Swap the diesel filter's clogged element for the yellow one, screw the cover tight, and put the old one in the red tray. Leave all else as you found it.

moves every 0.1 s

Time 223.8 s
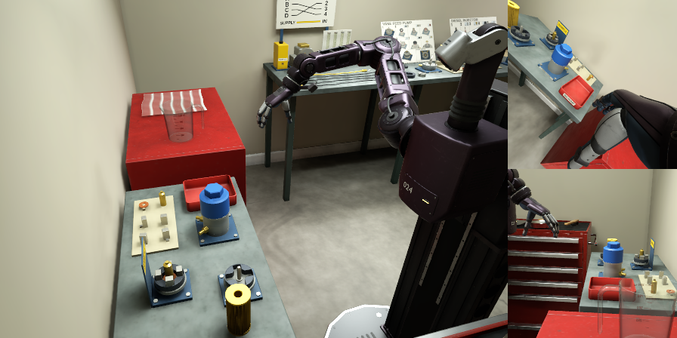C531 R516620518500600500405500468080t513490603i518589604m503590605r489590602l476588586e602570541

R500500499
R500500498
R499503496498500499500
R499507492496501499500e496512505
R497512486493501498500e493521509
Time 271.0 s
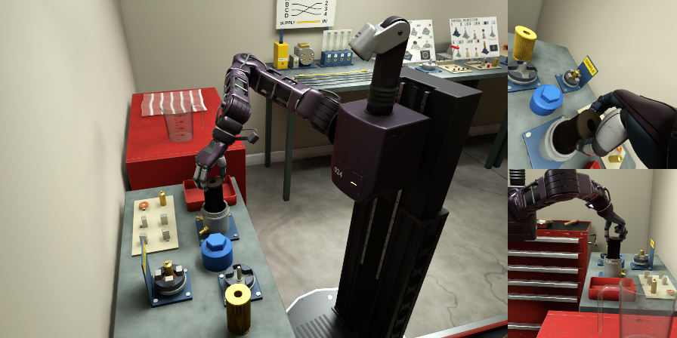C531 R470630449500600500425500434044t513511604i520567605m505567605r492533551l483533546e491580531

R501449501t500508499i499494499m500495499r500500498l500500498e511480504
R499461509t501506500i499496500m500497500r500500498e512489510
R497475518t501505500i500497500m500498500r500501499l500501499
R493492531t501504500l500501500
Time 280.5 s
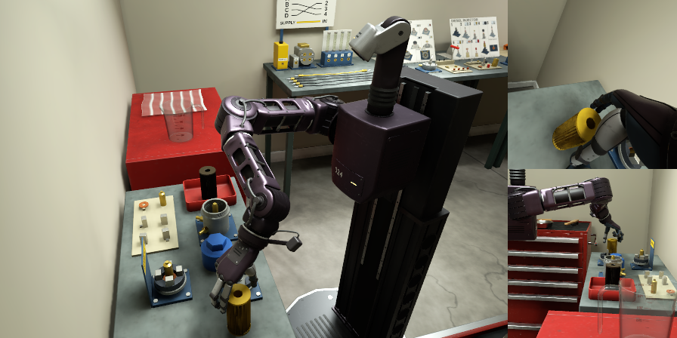C531 R489650372500600500425500434074t512495605i520582605m505582605r492534555l482533550e487586450

Rt500511500i500489500m500487500
Rt500511500i500489500
Rt500510500i500490500m500493501
Rt500503500i500496500m500495500
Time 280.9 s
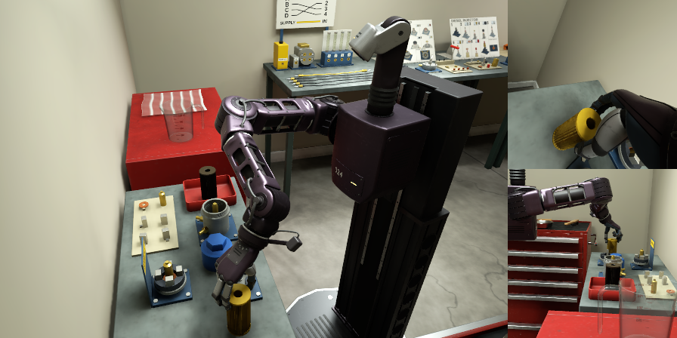C531 R489650372500600500425500434049t512508605i520569606m505570606r492534555l482533550e487586450

Rt500503500i500497500
Rt500503500
hold
Rt501505499i500496499m500497499
Rt502520497i499489499m500489498r500500498l500500498
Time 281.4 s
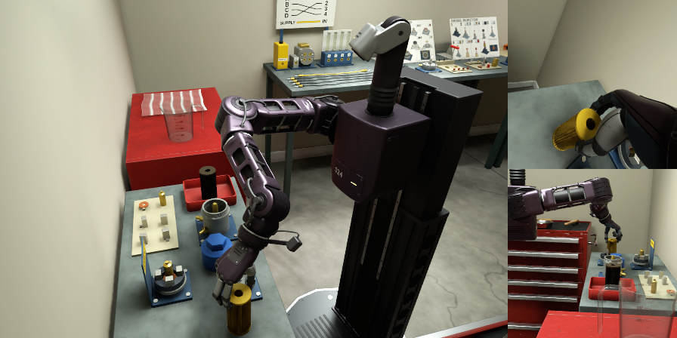C531 R489650372500600500425500434045t513510605i520568605m505567605r492534555l482533550e487586450

R501498500t503533491i499482497m500483495l501500498
R501491500t502528494i499485498m500487497r500500497
R501480500t501520497i499490499m500491498l501501498e503486501
R501464500t500513498i499493499m500494499r500500498e504477505
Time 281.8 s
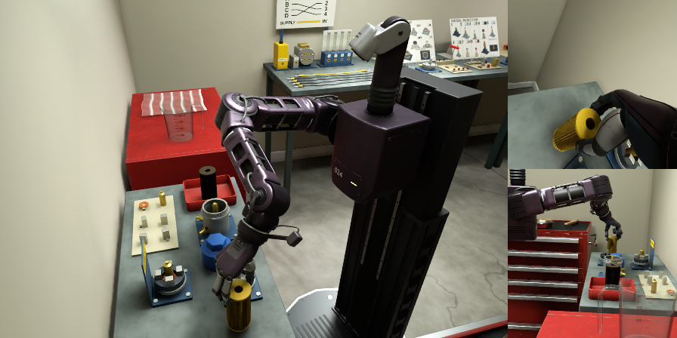C531 R489645372500600500425500434043t513511605i520567605m505565605r492534553l483533547e487584450

R501451500t500509499i499495499m500496499r500500498l500500498e506471507
R501443502t500505500i499497500m500498500r500500498l500500498
R500444507t500503500i499498500m500499500r500500498
R497453520t500502500i500499500r500501498
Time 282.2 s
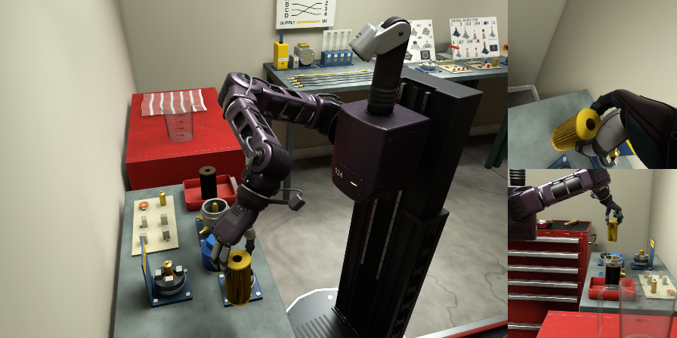C531 R489624374500600500425500434045t512509605i520568605m505566605r492533550l482533545e489573454

R492466534t500502500m500500499r500501499l500501500e496474536
R489481547e494475547
R487492554t501506500i499497500m500498500e492483553
R487499558t501510499i499495499m500495499r500501499e490494558
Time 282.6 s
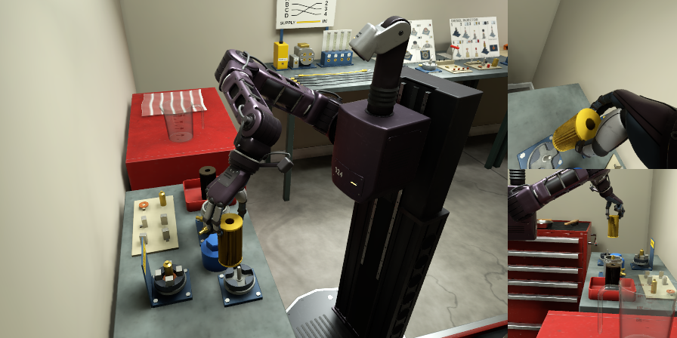C531 R484617392500600500425499434045t512510605i520568605m505567605r492534550l482534545e487564471

R487501559t501513499i499493499m500494499l500500499e491501560
R486502559t501511499r500501498l500501498e494505561
R486501558t501511499i499493500m500493499e497508561
R486501558t501509499i500494500m500494499e502511562
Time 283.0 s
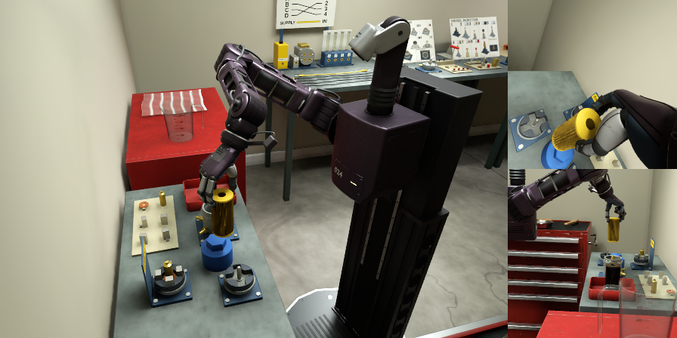C531 R478618416500600499425499434043t513510605i520567605m505565605r492535548l482535543e484565495

R487501558t500508500i500495500m500496500r499501499e506514562
R487501558t500506500m500497500r499500500e511518561
R487500556t500505500i499497500m500498500r500500501l500499501e514521559
R489501549t500504500r500499502l501499502e516520550
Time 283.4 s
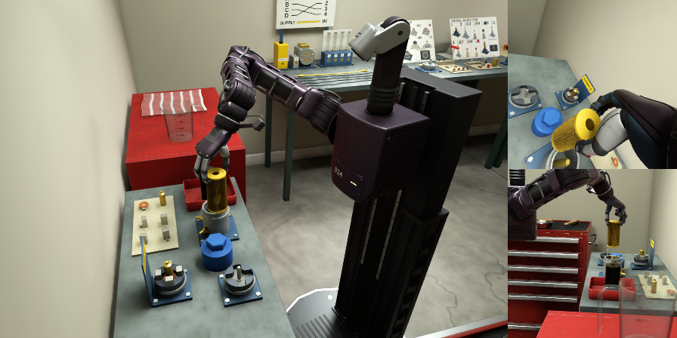C531 R472618439500600499425500434044t513509605i520567606m505566605r492535548l482535544e488572520

R491501540i499498500r500499503
R495502525l501499502
R497504513t500507499i500496499r500500502
R499504505t500512499i500494499m500495499r500501500
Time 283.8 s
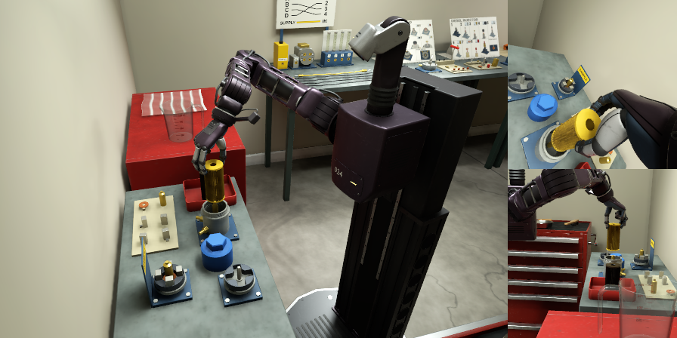C531 R470619449500600500425500434044t513509605i520567605m505566605r492535551l482534546e492578531

Rt501514498i500493499m500494498r500501498l500501499
Rt501511499i499494500m500495499l500500498
Rt501507499i499495499m500496499l500500498
Rt500505500i499496500m500497500l500500499
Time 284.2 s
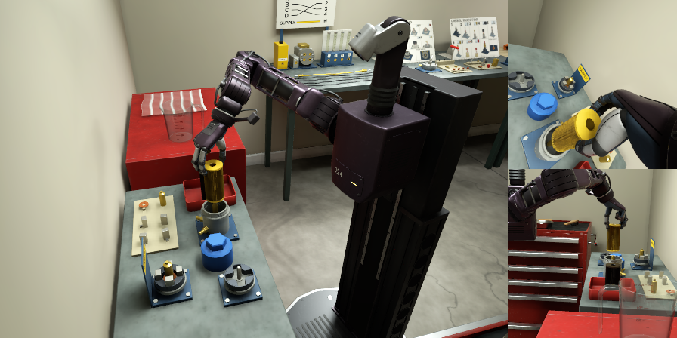C531 R470620449500600500425500434044t513509604i520567605m505565605r492535549l482534544e493578532

Rt500504500i500497500m501498500
Rt500504500i500498500r500499501l500500501
R501499498t500503500m500499500r500499502l500500502
Rr500499503l501499503
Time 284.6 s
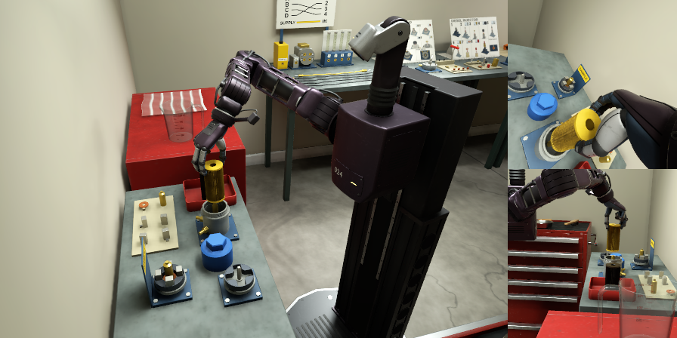C531 R470620449500600500425500434045t512509605i520567606m505566606r492534550l482534545e493578532

Rm500499499
R501500499t500504500m500498499r500500502
Rt500506500
Rt501510499i499495499m500496499r500500499l500501499
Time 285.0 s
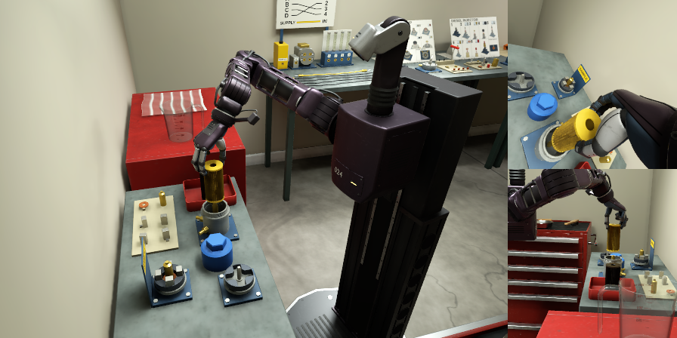C531 R470620449500600500425500434045t512509605i520567605m505565605r492534552l482533547e492578532

R501502499t501513499i499494499m500495499r500500498
R500506500t501511499l500500498
R499510500t500508499i500495499m500496499r500500498l500500498
R500512500t500506500i500496500m500497500r500501498
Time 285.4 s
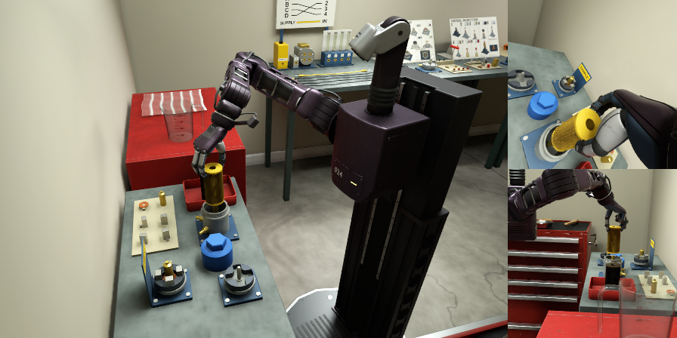C531 R470623449500600500425500434044t512509604i520567605m505565605r492534550l482534545e492579532

R500514499t500505500i500497500m500498500
R501515499t500504500i499498500r500500501l500500501
R501520499t501503500
R501527500r500499502l500500502
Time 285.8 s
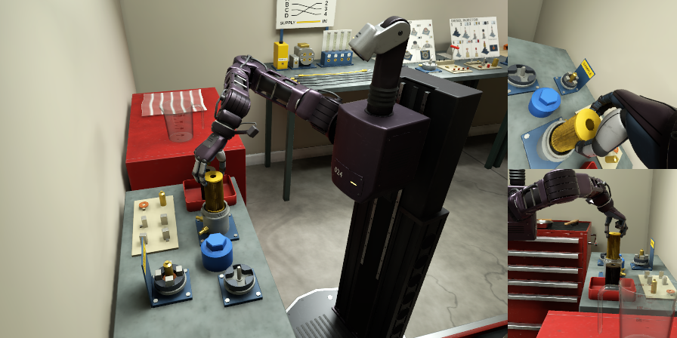C531 R470630449500600500425500434045t513509605i520567605m505565605r492535550l482534545e491582532

R501532500t501505500r500500502
R501531499t500507500i500497500r500500501e496512499
R501527499t500508499i500496500m500497499r500501499l501500499e497508499
R501521499
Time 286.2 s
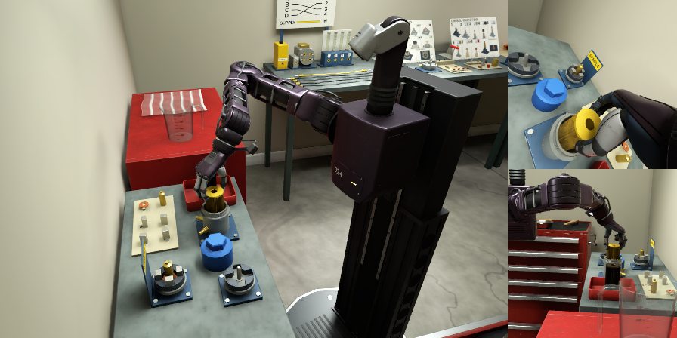C531 R470642449500600500425500434044t513509605i520567605m505565605r492535551l482534546e490587531

R501515500t500506499
R501511499t500505500
R501507499t500504500i500497500m500498500
R501503499t500503500r500500501l500500501
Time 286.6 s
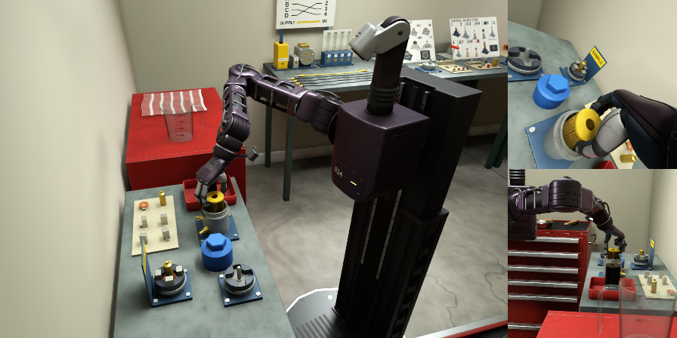C531 R470645449500600500425500434045t512509604i520567606m505565605r492535550l482534545e489589531

Ri500498500
Rr500499502l500500502
R501501500
Rt500503500i500499500m500499500
Rt500501500r500500499l500500499
R501500499t500499500i500501500m500501500
R501499499t500496500i500503500m500503500r500501499
R501497499t500495500i500505500m500506500
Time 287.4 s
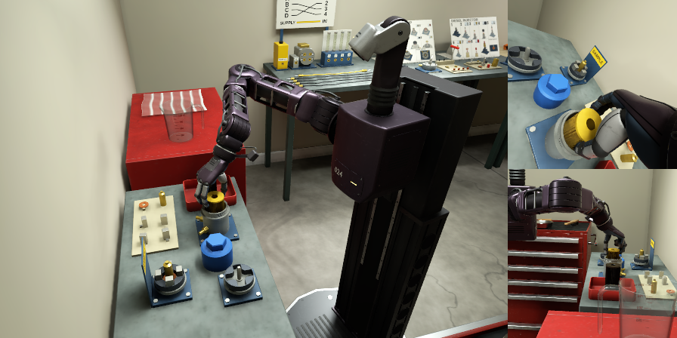C531 R470646449500600500425500434048t512507604i520568606m505566605r492534551l482534546e489589531

R501491499t500487500i500514500m500516500r500500502l500500501
R501484499t500491500m500514500r500499502l500499502
R501475498500501500500r500499503l500499503
R501470494500502500500
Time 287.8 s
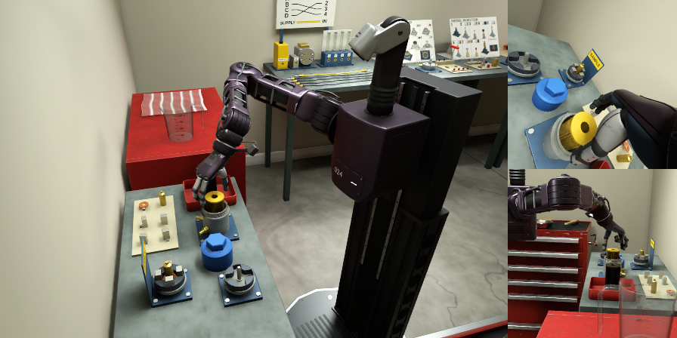C531 R470640449500600500424500434072t512497604i520581606m505581606r492534553l482533548e490587531

R503475484500506500500
R504485472500511500500r499500501l500500501e487478466
R506496459500516500500e481476446
R507503450500520500500e482470430
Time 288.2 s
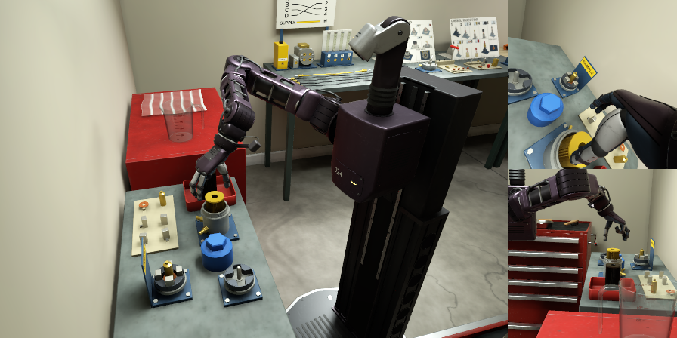C531 R471633439500600500416500445073t512497604i520582606m505582605r491534555l482533550e485579519

R508507449500520500500r500500501e489469425
R506509455500519501500e498471429
R505516467500514501500e501483443
R504523479500509501500e499498460
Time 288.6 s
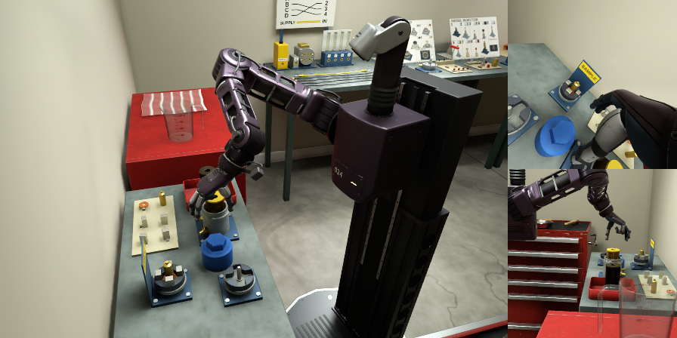C531 R473638421500600501405500468073t512497604i520582606m505582605r491534556l482533550e483568491

R503523490e497508478
R502517496
R501508499499500500500
hold
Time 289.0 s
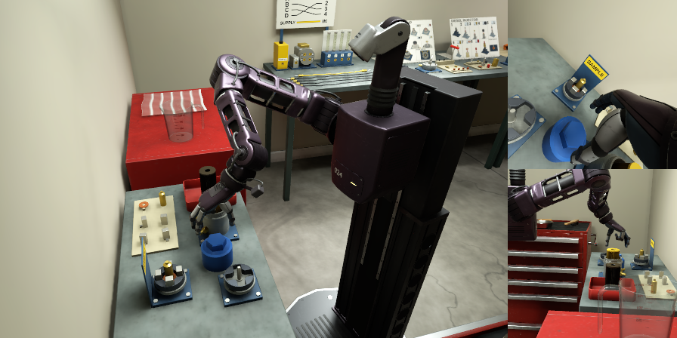C531 R473645419500600500404500471073t512497604i520582606m505582605r491534556l482533550e481571485

hold
hold
Ri499501499
Rt500493498i499509496m500505498r500499504l501500501
Rt500483494i498519491m499515494r499508525l501500513
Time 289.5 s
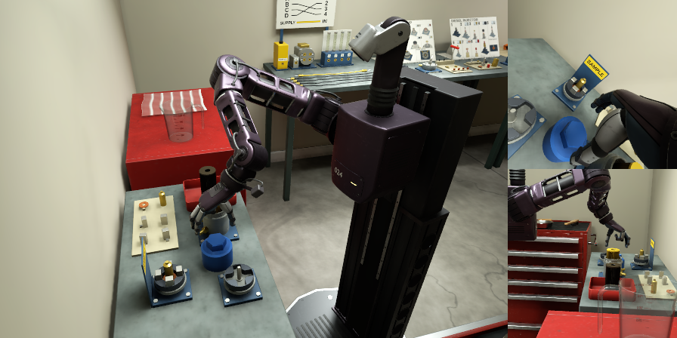C531 R473645419500600500404500471080t512493604i520587603m505585604r492533558l482532551e481571485

Rt499477489i498522489m499521490r497538541l497518534
Rt499480488i498520488m499520490r498571529l492552533
Rt499488490m499514492r499570506l491572505
Rt501494494m499509494l493555488
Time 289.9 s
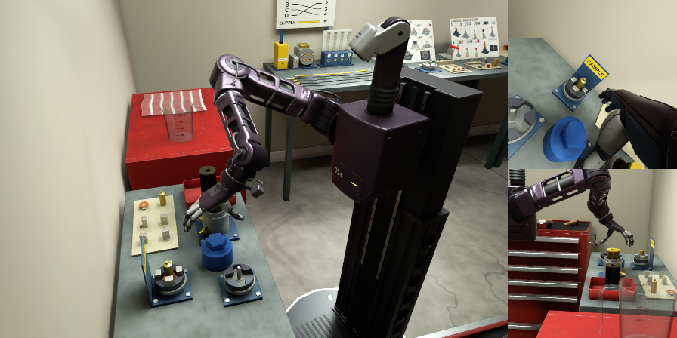C531 R473645419500600500404500471080t511470591i517609591m504607593r489602593l474591583e481571485

Rl499524485
Rl501507493
R501503500t501506505i500493505m500489508r500490509l503497503
R501508500t500511509l502498503
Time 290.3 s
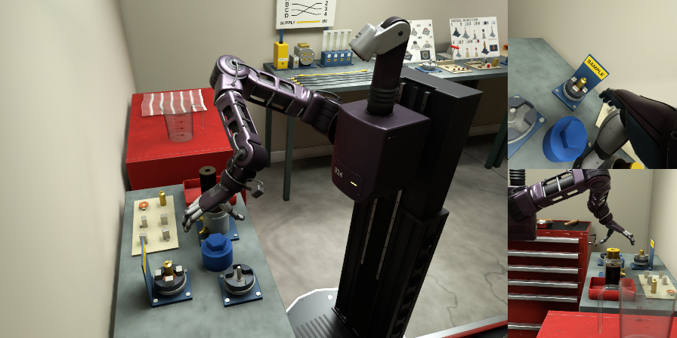C531 R473645419500600500404500471080t513471592i517607593m503606595r489606592l475602574e481571485

R501518500t500510508i500494505m500494505r500493506
R501528500i500495504m500496503r500496502l501496504
R501535500t500498498i500495504l501496504e493521490
R501534500t500498498
